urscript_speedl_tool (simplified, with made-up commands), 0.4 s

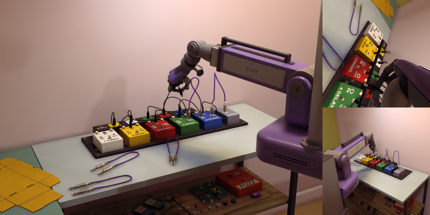R 70 572 1782, 19 86 47, -97 24 -4, 0, tips 17 37 105, 20 56 103, 7 33 70, -8 28 65, -17 31 57. Base. Camera 797, -1 34 94, 100 2 0

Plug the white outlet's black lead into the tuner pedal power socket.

speedl(in_tool([-0.109, 0.004, -0.114, 0.09, -0.34, 0.22]), a=5)
rq_move(255)
set_thumb([0.000, 0.000, 0.000])
set_index([0.000, 0.000, 0.000])
set_middle([0.000, 0.000, 0.000])
set_ring([0.000, 0.000, 0.000])
set_little([0.000, 0.000, 0.000])
set_base([0.000, 0.000, 0.000])
